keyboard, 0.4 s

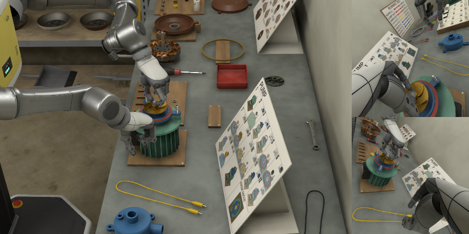R -145 1021 1254, 0 100 0, 76 0 65, 13, tips 15 30 134, 16 71 135, 7 47 81, -11 43 72. L -112 1061 1531, -1 100 1, -69 -1 72, 6, tips 17 -35 122, 19 -67 123, 7 -47 73, -11 -44 65. Base. Camera 1246, -2 59 81, 100 4 0

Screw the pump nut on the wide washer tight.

R> x1 L> s1 q47 x4 thumb 0 -5 -1 index 0 4 -1 middle 0 -1 2 ring 0 0 3
